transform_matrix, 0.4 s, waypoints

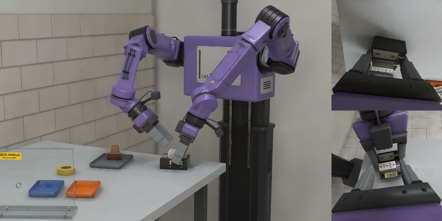R 550 53 86, -30 64 -70, 91 42 0, 64. L 538 91 34, 17 -36 -91, 90 43 0, 70. Camera 1996 1089 494, -80 -58 -17, -58 81 0
right matrix: -0.298 0.906 -0.301 0.550 0.638 0.424 0.643 0.053 0.710 0.000 -0.704 0.086; gripper: 0.064
left matrix: -0.393 0.903 0.175 0.538 0.826 0.430 -0.364 0.091 -0.404 0.002 -0.915 0.034; gripper: 0.070

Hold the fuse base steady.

right matrix: -0.303 0.903 -0.306 0.547 0.636 0.431 0.640 0.059 0.710 -0.001 -0.705 0.063
left matrix: -0.394 0.903 0.174 0.538 0.824 0.430 -0.367 0.091 -0.407 -0.001 -0.914 0.034; gripper: 0.060
